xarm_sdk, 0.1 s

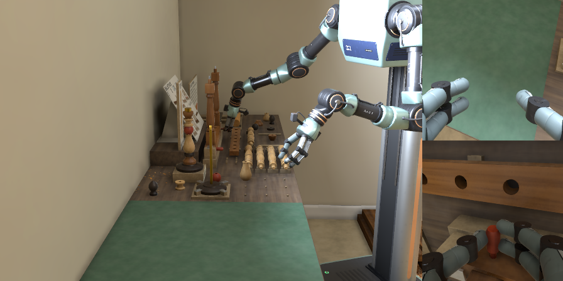R 420 -727 68, 14 -39 -91, 29 89 -34, 8, tips 0 -13 145, 12 12 147, -12 13 146. L 542 269 208, 64 -2 -77, -3 -100 0, 51, tips 0 35 145, 12 -34 147, -12 -34 147. Base. Camera 1190 1655 681, -27 -93 -26, -96 28 -1
right.set_servo_cartesian([419.9, -726.6, 68.0, -159.5, 14.0, 166.9])
right.set_gripper_position(55)
right.move_thumb(0.0, -12.8, 144.9)
right.move_index(11.5, 12.2, 146.6)
right.move_middle(-11.5, 12.7, 146.1)
left.set_servo_cartesian([541.8, 268.5, 207.9, 180.0, -39.8, -1.7])
left.set_gripper_position(346)
left.move_thumb(0.0, 34.6, 145.3)
left.move_index(11.5, -33.6, 146.5)
left.move_middle(-11.5, -34.0, 146.7)
base.move(0.0, 0.0, 0.0)

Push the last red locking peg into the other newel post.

right.set_servo_cartesian([425.0, -728.4, 67.4, -159.5, 14.0, 166.8])
right.set_gripper_position(0)
right.move_thumb(0.0, 11.0, 132.0)
right.move_index(11.5, -7.1, 137.5)
right.move_middle(-11.5, -5.3, 138.1)
left.set_servo_cartesian([541.8, 268.6, 207.9, 179.9, -39.8, -1.7])
left.set_gripper_position(352)
left.move_thumb(0.0, 34.8, 145.3)
left.move_index(11.5, -33.8, 146.5)
left.move_middle(-11.5, -34.2, 146.7)
base.move(-0.1, -0.2, 0.0)
